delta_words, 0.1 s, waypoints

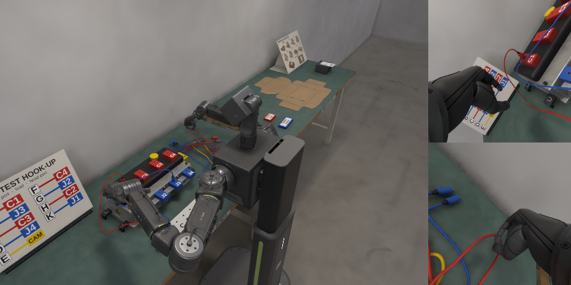R -143 1093 1683, 0 100 0, -85 0 52, 0, tips 15 31 91, 16 44 91, 6 38 52, -9 36 47, -18 35 43. L -378 901 885, -31 95 8, 57 26 -78, 15, tips 12 -20 105, 13 -59 105, 5 -36 62, -8 -34 55, -18 -33 50. Base. Camera 1137, 0 58 82, 100 -1 0

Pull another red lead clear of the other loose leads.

R up 6 open 1t501514492i503488492m500500500r500500500l500500500 L right 1 close 1t500500500i500500500m500500500l500500499 B500499500
